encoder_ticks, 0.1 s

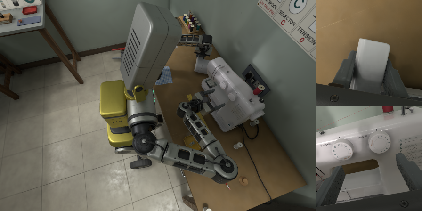R joints 92 30 -102 138 2 -91 -81, 442 -22 242, 95 27 -17, 28 -96 0, 81. L joints 60 53 -55 81 -129 96 84, 526 430 73, 14 32 -94, 91 -42 0, 38. Torso joints 319. Base. Camera 73 -360 923, 8 45 -89, 99 -15 1
3090,2389,882,3622,2076,1009,1128,81,2736,2654,1422,2970,579,3137,3005,38,319,0,0,2048

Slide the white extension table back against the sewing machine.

3090,2389,882,3622,2075,1009,1128,81,2726,2643,1419,2977,575,3134,3024,0,319,0,0,2048
